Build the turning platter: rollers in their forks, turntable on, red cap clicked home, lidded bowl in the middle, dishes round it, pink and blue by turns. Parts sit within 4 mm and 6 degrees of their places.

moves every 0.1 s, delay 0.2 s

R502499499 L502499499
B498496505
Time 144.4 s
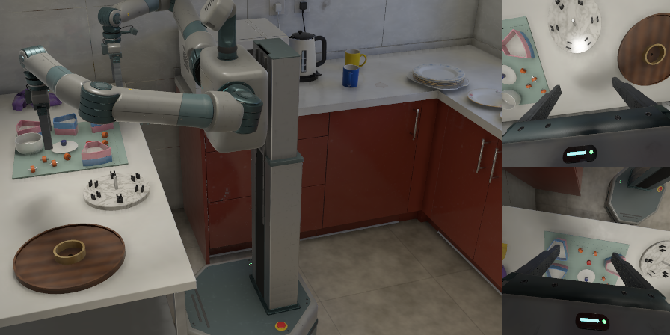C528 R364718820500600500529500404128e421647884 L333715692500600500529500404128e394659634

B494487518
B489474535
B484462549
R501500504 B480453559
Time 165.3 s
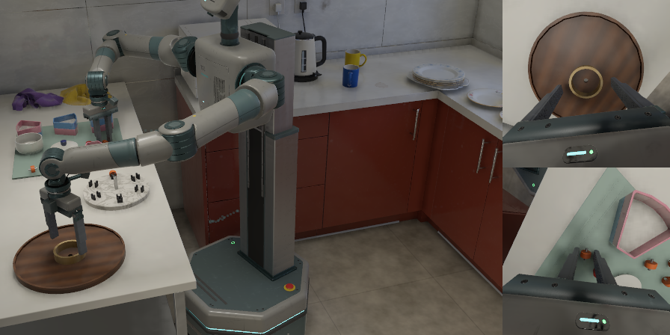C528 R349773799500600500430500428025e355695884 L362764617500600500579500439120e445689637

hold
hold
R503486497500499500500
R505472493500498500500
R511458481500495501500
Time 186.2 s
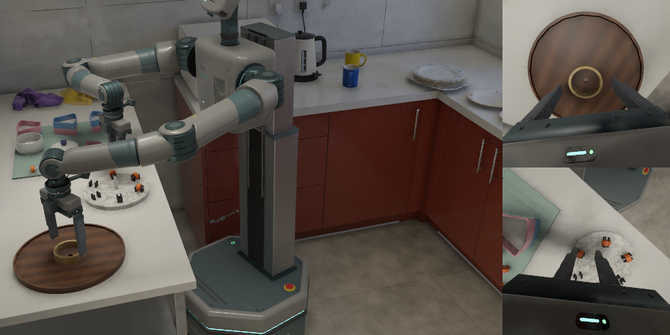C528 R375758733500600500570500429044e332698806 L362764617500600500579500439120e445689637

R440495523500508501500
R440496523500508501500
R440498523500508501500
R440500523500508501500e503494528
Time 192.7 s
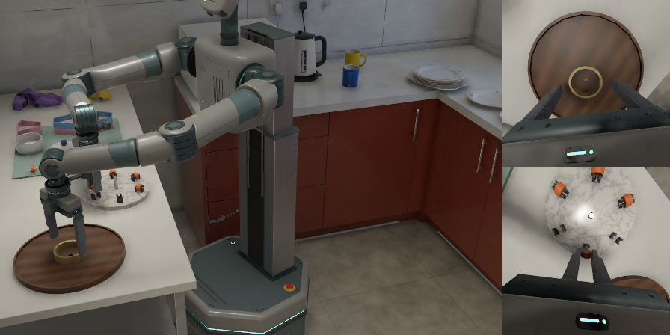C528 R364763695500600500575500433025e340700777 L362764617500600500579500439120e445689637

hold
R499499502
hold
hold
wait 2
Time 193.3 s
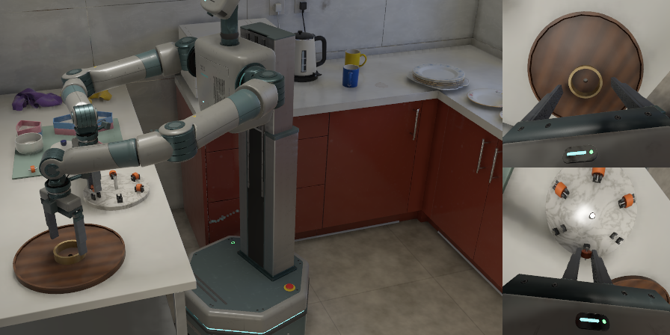C528 R364763695500600500575500433025e339700777 L362764617500600500579500439120e445689637

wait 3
R501501501
R501503501
R502504501
R501505501
R501505501
R501505501
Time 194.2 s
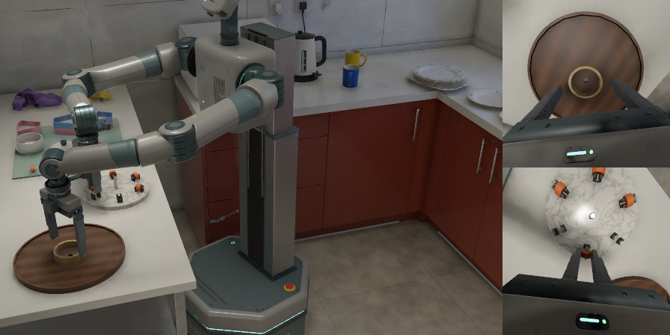C528 R364764695500600500575500433025e339700777 L362764617500600500579500439120e445689637

R501505501
R501505501
R500505501
R500505501
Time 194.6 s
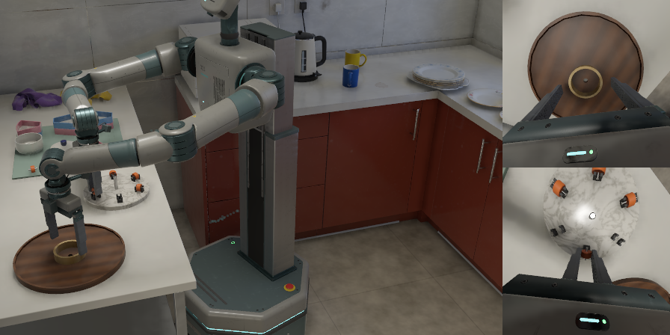C528 R364766695500600500575500433025e340701777 L362764617500600500579500439120e445689637

R500506501
R501506501
R501504501
R501502501
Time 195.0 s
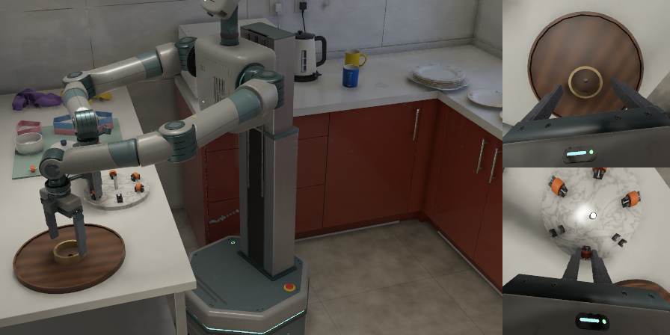C528 R364769695500600500575500433025e340703777 L362764617500600500579500439120e445689637

hold
hold
hold
R501499501500500500515
hold
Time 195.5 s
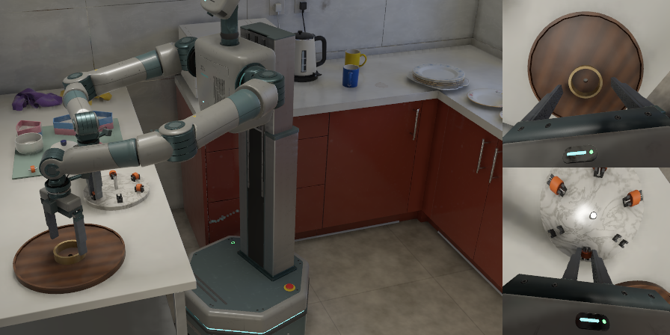C528 R364770695500600500575500433025e340703777 L362764617500600500579500439120e445689637

hold
hold
R500491501
R500478501
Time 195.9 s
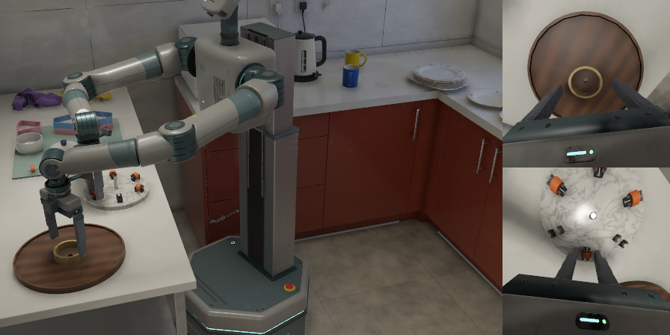C528 R364770696500600500575500433040e340703777 L362764617500600500579500439120e445689637

R490468508500501500500
R474468520500504500500
R458475532500507500504
R448485540500509500500
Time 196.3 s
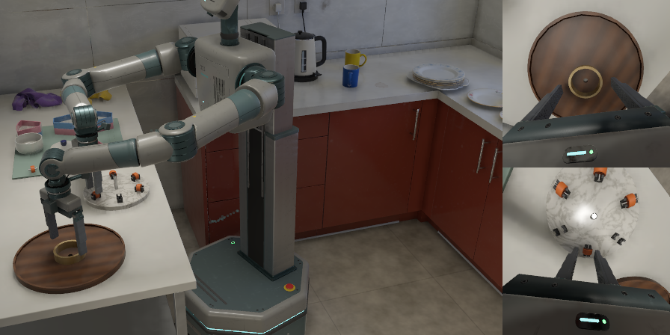C528 R362763697500600500574500433040e339700778 L362764617500600500579500439120e445689637

R444491543500510500500
R443494543500510500500
R443496543500510500500
R443497543500510500500
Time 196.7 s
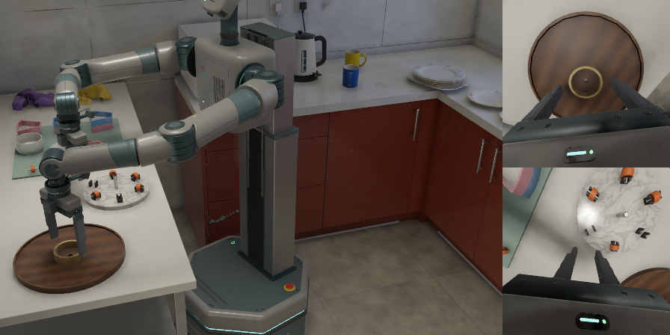C528 R344758710500600500567500426044e334696792 L362764617500600500579500439120e445689637

R443499543501510500500
R443501543501510500500
R443503543500510501500
R444504542500510501500
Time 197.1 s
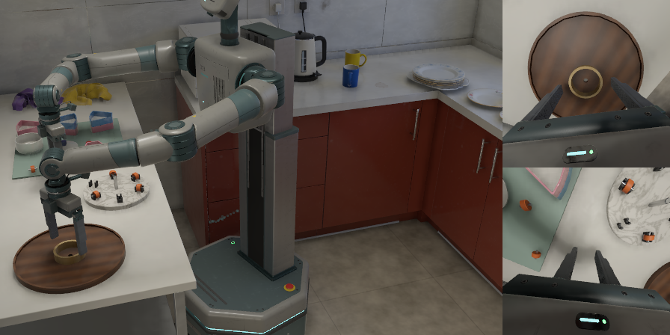C528 R324757724501600500558500418044e331695808 L362764617500600500579500439120e445689637

R445505541500510501500
R447507539500510501500
R456510533500508501500
R470514523500505501500
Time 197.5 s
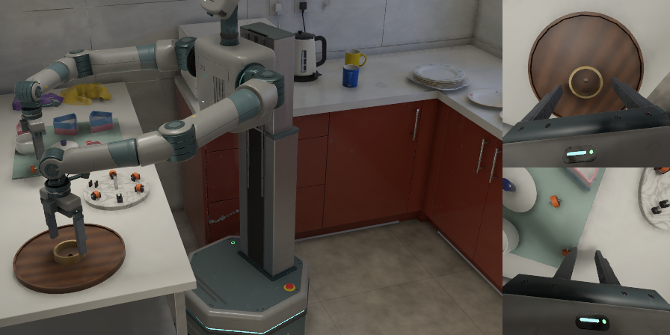C528 R307759737501600500549500413044e331695819 L362764617500600500579500439120e445689637

R484513513500503501500
R494508506
hold
hold
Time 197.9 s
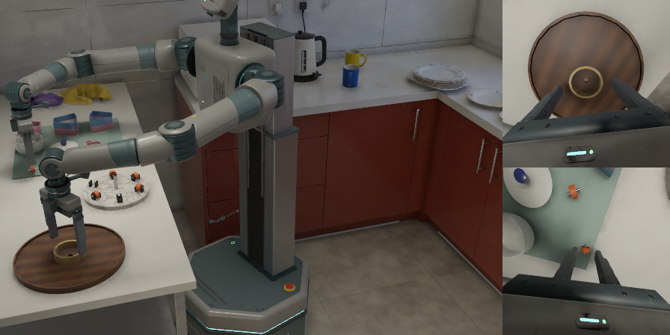C528 R294763746500600500542499409044e331696823 L362764617500600500579500439120e445689637

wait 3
R502499499
hold
R502498499
R502498499
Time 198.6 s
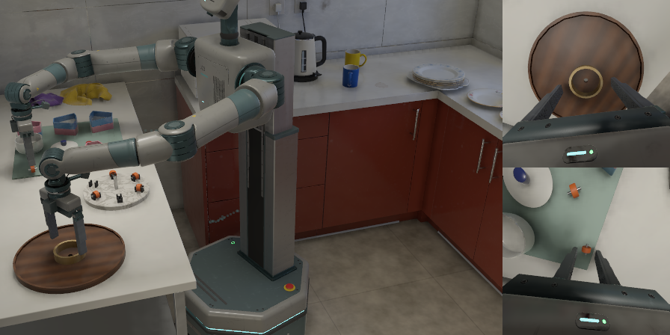C528 R294764746500600500541500409044e331697824 L362764617500600500579500439120e445689637

hold
hold
hold
R501509500500501500500
R500519500501502500500
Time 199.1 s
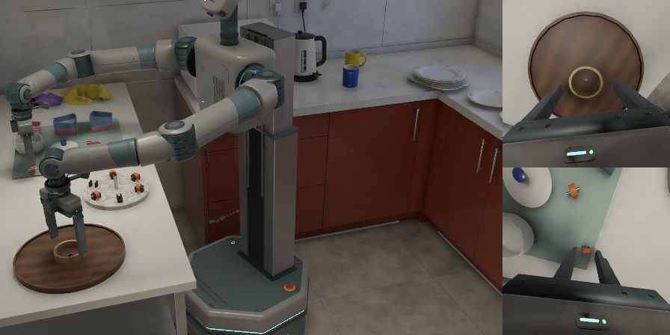C528 R294764746500600500541500409044e331697823 L362764617500600500579500439120e445689637

R500524501
R501521501
R501513501
hold
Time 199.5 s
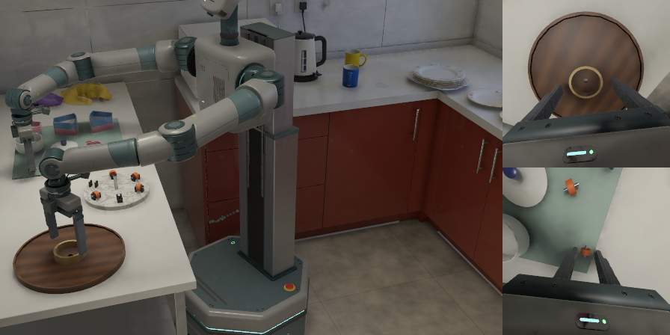C528 R294770746500600500540500408044e332699822 L362764617500600500579500439120e445689637

R501501500
R502500500500500500460
R502499500500500500460
R502499500500500500460
